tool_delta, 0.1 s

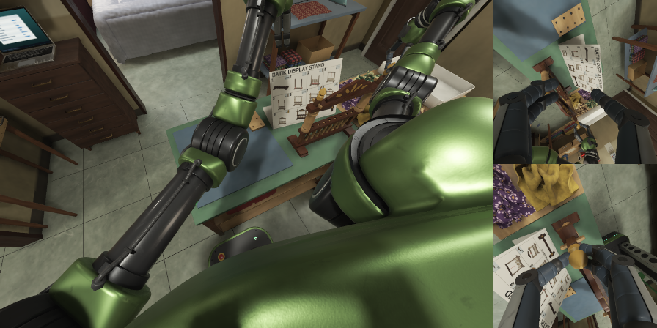R 586 400 669, -3 99 -14, 7 -14 -99, 9, tips 0 -12 144, 12 15 147, -12 13 146. L 111 241 579, 24 91 34, 8 -37 93, 48, tips 0 33 146, 12 -32 147, -12 -32 146. Base. Head -26 61. Camera 763, 0 88 48, 100 0 0

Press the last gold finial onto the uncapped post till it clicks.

R500498507500500500491t500527485i500471484m500474485 L500500500500500500499t500500499i500500500m500500500 B500500500 E500500
